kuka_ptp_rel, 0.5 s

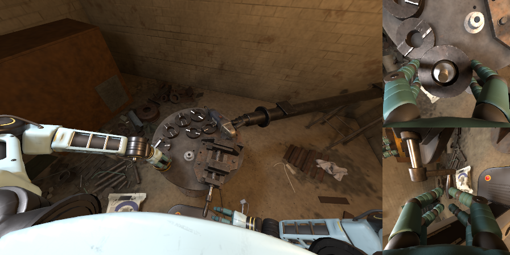R joints 36 56 -125 100 -131 -29 -26, 165 -101 757, 15 87 -47, -8 -47 -88, 8, tips 18 -12 131, 19 12 131, -19 12 131, -19 -12 131. L joints 79 65 -123 128 -139 51 -38, 357 207 854, 25 -12 -96, -50 -87 -2, 90, tips 19 50 131, 19 -55 131, -19 -54 132, -19 51 132. Torso joints 781. Base. Head 9 54. Camera 125 11 1472, 58 9 -81, 15 -99 0

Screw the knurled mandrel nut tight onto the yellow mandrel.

R: PTP_REL {A1 8.18, A2 14.61, A3 -2.29, A4 20.25, A5 -3.38, A6 9.54, A7 0.09}
R: GRIP(111.7)
R: SET_thumb({thumb_x 0.0, thumb_y -49.8, thumb_z -0.2})
R: SET_index({index_x 0.0, index_y 48.0, index_z -0.4})
R: SET_middle({middle_x 0.0, middle_y 48.0, middle_z -0.4})
R: SET_ring({ring_x 0.0, ring_y -48.9, ring_z 0.0})
L: PTP_REL {A1 0.20, A2 0.17, A3 0.02, A4 0.07, A5 0.33, A6 0.03, A7 -0.30}
L: GRIP(111.5)
L: SET_thumb({thumb_x -0.7, thumb_y 36.3, thumb_z 0.0})
L: SET_index({index_x 0.0, index_y -50.0, index_z 0.6})
L: SET_middle({middle_x 0.0, middle_y -48.8, middle_z 0.7})
L: SET_ring({ring_x 0.0, ring_y 48.2, ring_z 1.9})
